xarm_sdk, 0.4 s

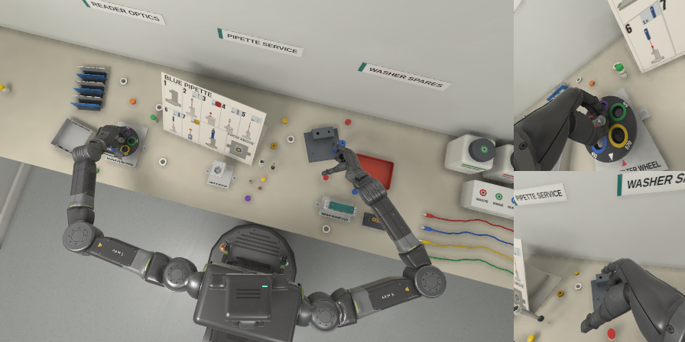R 540 -170 202, 5 67 -74, 100 -7 0, 71, tips 15 -12 123, 15 105 124, 6 44 74, -10 40 66, -21 39 60. L 447 666 68, 3 -1 -100, -100 -9 -3, 13, tips 16 -30 124, 26 -57 124, 6 -61 126, -10 -43 56, -22 -42 51. Base. Camera 220 31 1357, 18 4 -98, 24 -97 0
right.set_servo_cartesian([539.8, -170.2, 201.8, -180.0, -42.0, 85.9])
right.set_gripper_position(632)
right.move_thumb(15.1, -12.2, 123.0)
right.move_index(15.2, 104.6, 124.1)
right.move_middle(6.3, 43.7, 74.3)
right.move_ring(-9.9, 40.5, 66.3)
right.move_little(-21.3, 39.1, 59.5)
left.set_servo_cartesian([446.8, 665.8, 67.7, -178.1, -0.7, -84.7])
left.set_gripper_position(119)
left.move_thumb(15.6, -30.2, 123.9)
left.move_index(26.1, -56.6, 124.5)
left.move_middle(6.1, -60.8, 125.6)
left.move_ring(-10.3, -42.7, 55.6)
left.move_little(-22.0, -41.9, 50.9)
base.move(0.0, 0.0, 0.0)

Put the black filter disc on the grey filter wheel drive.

right.set_servo_cartesian([553.5, -108.6, 202.2, -179.9, -42.1, 85.9])
right.set_gripper_position(400)
right.move_thumb(15.3, 4.4, 122.7)
right.move_index(15.7, 81.3, 112.1)
right.move_middle(6.1, 44.0, 74.1)
right.move_ring(-9.9, 40.3, 66.6)
right.move_little(-21.1, 38.9, 59.7)
left.set_servo_cartesian([445.9, 664.7, 70.5, -178.1, -0.8, -84.8])
left.set_gripper_position(163)
left.move_thumb(15.2, -27.1, 124.1)
left.move_index(26.3, -59.0, 124.8)
left.move_middle(6.0, -64.0, 125.9)
left.move_ring(-10.6, -42.2, 56.0)
left.move_little(-21.5, -41.5, 51.5)
